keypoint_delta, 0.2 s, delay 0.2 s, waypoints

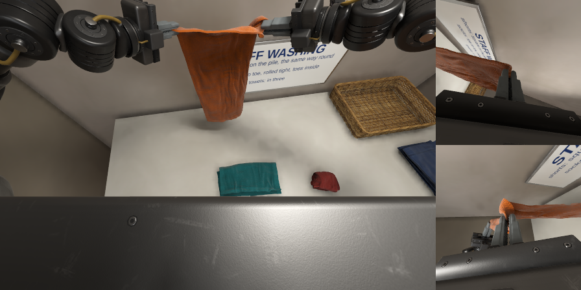R 127 246 465, -79 32 53, 45 88 14, 6. L -114 246 462, 54 30 79, 17 -96 24, 3. Base. Head 0 63. Camera 817, 0 89 45, 100 0 0

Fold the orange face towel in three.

R484503482526499535524490533 L499500500500504498502495500 B500500500 E499500
